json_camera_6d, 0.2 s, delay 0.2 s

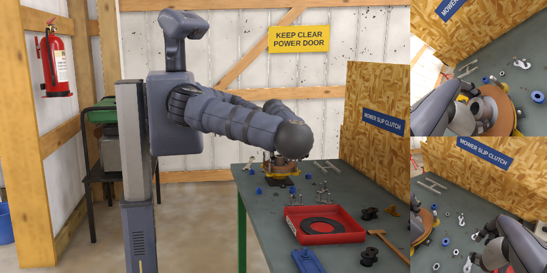R 319 77 1262, -3 88 48, 100 -1 7, 10, tips 15 29 125, 16 64 125, 6 44 75, -10 40 66, -21 39 59. L 307 95 1472, 2 96 28, -93 13 -35, 38, tips 15 -20 124, 24 -73 125, 6 -75 126, -10 -43 56, -22 -42 51. Base. Camera 553, -3 -97 -24
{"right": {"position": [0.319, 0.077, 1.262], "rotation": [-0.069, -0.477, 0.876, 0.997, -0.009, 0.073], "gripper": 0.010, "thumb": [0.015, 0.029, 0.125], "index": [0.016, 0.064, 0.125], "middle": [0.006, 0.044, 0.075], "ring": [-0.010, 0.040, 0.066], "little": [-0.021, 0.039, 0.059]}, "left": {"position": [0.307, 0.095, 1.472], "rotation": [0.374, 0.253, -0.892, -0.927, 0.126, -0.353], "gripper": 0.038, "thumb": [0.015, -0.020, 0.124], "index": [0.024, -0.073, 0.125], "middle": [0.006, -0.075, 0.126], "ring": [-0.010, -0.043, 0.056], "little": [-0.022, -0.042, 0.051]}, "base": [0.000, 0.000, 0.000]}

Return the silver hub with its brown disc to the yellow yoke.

{"right": {"position": [0.319, 0.078, 1.261], "rotation": [-0.069, -0.478, 0.876, 0.997, -0.009, 0.073], "gripper": 0.010, "thumb": [0.015, 0.029, 0.125], "index": [0.015, 0.065, 0.125], "middle": [0.006, 0.043, 0.075], "ring": [-0.010, 0.040, 0.067], "little": [-0.022, 0.039, 0.059]}, "left": {"position": [0.306, 0.087, 1.468], "rotation": [0.372, 0.255, -0.893, -0.928, 0.122, -0.352], "gripper": 0.049, "thumb": [0.015, -0.013, 0.124], "index": [0.024, -0.080, 0.126], "middle": [0.006, -0.082, 0.126], "ring": [-0.010, -0.043, 0.057], "little": [-0.021, -0.042, 0.050]}, "base": [0.000, 0.000, 0.000]}
